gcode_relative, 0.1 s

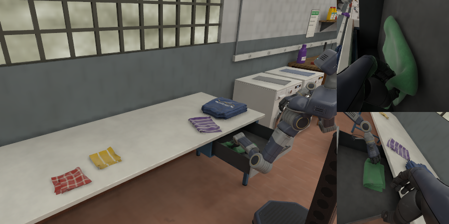R 351 -299 932, 12 17 -98, 56 80 21, 51, tips 14 14 125, 21 80 126, 4 80 126, -13 80 122, -27 82 109. L 522 79 672, 64 0 -77, 0 100 0, 8, tips 16 -38 122, 21 -61 125, 4 -61 125, -12 -58 122, -28 -60 109. Base. Camera -355 1397 1611, 72 -57 -40, -62 -79 0

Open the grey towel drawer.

T1 G91 G1 X0.0 Y0.0 Z0.0 A0.0 B0.0 C0.0 S51.3
T2 G91 G1 X1.6 Y-0.5 Z0.9 A0.1 B-0.2 C0.0 S0.0
T2 M100 (index) 0.2 1.1 0.5
T2 M100 (middle) 0.0 1.1 -0.2
T2 M100 (ring) 0.0 1.3 0.0
